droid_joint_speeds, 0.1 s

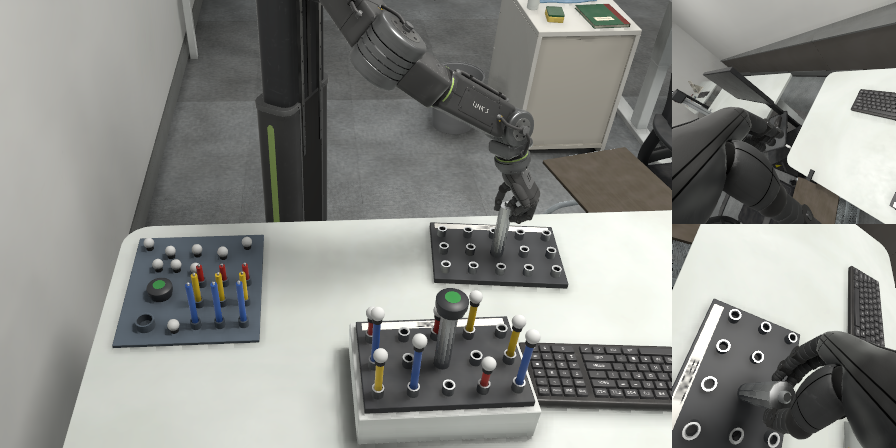R joints 74 42 -113 84 62 -45 58, 516 -226 125, -35 -1 -94, 94 2 -35, 23, tips 11 20 104, 20 56 105, 5 56 105, -9 34 48, -18 34 43. L joints 124 4 -98 71 90 -81 67, 565 -68 613, 0 0 -100, -100 0 0, 81, tips 13 10 103, 18 -89 104, 3 -90 105, -11 -90 102, -24 -88 86. Torso joints 862. Base. Camera 678 -1301 957, -35 68 -64, 89 46 1

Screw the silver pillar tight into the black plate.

[-0.15, -0.13, 0.24, -0.07, -0.04, -0.78, 1.91, 0.90, 0.000, 0.000, 0.000, 0.000, 0.000, 0.000, 0.000, 0.000, 0.000, 0.000, 0.000, 0.000, 0.000, 0.000, 0.000, -0.01, -0.01, 0.00, -0.02, 0.00, 0.00, -0.01, 0.00, 0.000, 0.000, 0.000, 0.000, 0.000, 0.000, 0.000, 0.000, 0.000, 0.000, 0.000, 0.000, 0.000, 0.000, 0.000, 0.000, 0.000, 0.000, 0.00]
